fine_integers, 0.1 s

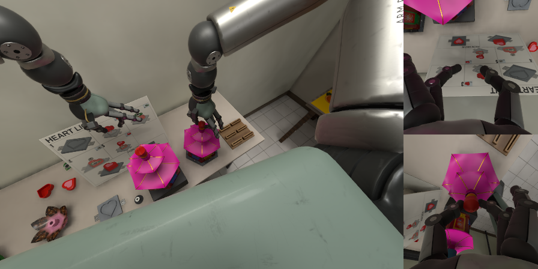R 411 -129 1034, -1 1 -100, -72 -69 0, 22, tips 0 -20 144, 23 79 144, 0 20 146, -23 80 144. L 485 194 1075, -1 0 -100, -11 99 0, 35, tips 0 27 145, 23 -103 129, 0 -26 147, -23 -102 129. Base. Head -20 60. Camera 118 -23 1489, 47 -17 -87, -34 -94 0
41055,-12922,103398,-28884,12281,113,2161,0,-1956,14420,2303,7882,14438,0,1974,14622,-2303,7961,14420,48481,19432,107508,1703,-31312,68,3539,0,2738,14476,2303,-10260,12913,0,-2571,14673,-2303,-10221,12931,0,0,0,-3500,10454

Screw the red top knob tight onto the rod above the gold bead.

41047,-12950,103431,-25456,18348,110,685,0,875,12962,2303,7801,14435,0,-2298,12074,-2303,7863,14447,48468,19435,107481,1704,-31309,79,3511,0,2720,14473,2303,-10252,12921,0,-2617,14667,-2303,-10257,12904,7,-3,2,-3499,10453
